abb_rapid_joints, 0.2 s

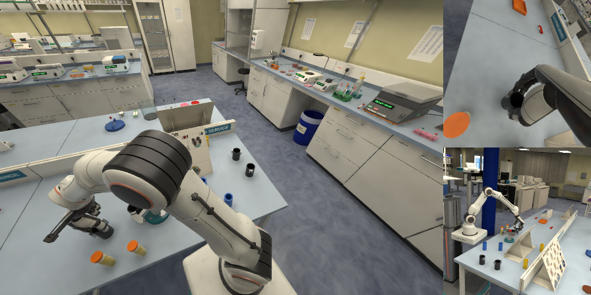R joints -45 26 102 -4 32 -17, 473 455 76, -14 -16 -98, 62 75 -21, 43, tips 21 36 176, 34 100 178, 8 101 178, -14 57 87, -30 57 79. Torso joints 537. Base. Camera 13 117 759, 63 -37 -68, -50 -86 0
MoveAbsJ [-45.1,25.8,101.6,-3.6,32.4,-17.0], vmax, fine, tool0;
g_MoveTo 43.3;
Set_thumb [21.4,36.0,175.8];
Set_index [33.7,100.5,177.8];
Set_middle [8.5,100.7,177.5];
Set_ring [-13.8,57.0,87.4];
Set_little [-29.8,56.7,78.7];
Set_torso [537.3];
Set_base [0.0,0.0,0.0];

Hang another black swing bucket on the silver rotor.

MoveAbsJ [-45.1,24.3,100.8,-4.8,35.3,-17.4], vmax, fine, tool0;
g_MoveTo 28.8;
Set_thumb [24.4,67.0,166.8];
Set_index [31.6,82.5,173.7];
Set_middle [8.5,83.7,172.5];
Set_ring [-13.8,58.0,83.4];
Set_little [-29.8,57.7,75.7];
Set_base [-0.2,0.0,0.0];
